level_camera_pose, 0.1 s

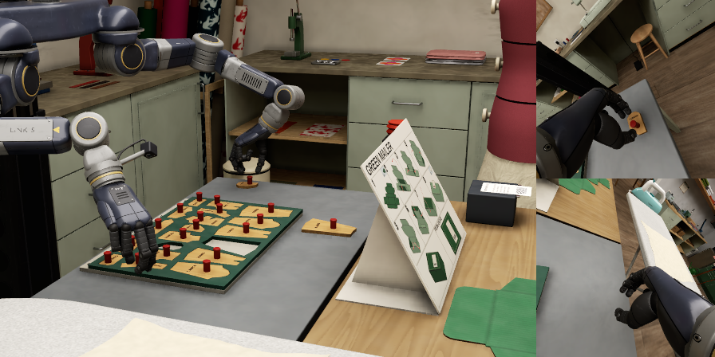R -233 499 1172, 0 100 0, 63 0 -78, 30, tips 15 24 124, 24 69 125, 6 69 125, -10 40 66, -22 39 60. L -56 558 1961, 0 100 0, 98 0 -19, 30, tips 15 -24 125, 23 -69 125, 6 -69 126, -10 -40 66, -22 -39 60. Base. Camera 612, 0 29 96, 100 1 0
R442625543500600500563500422030t500500500i500500500m500500500r500500500l500500500 L486640740500600500598500481030t500500500i500500500m500500500r500500500l500500500 B500500500

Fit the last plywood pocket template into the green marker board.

L486641740500600500598500481019t500494500i500504500m500506499
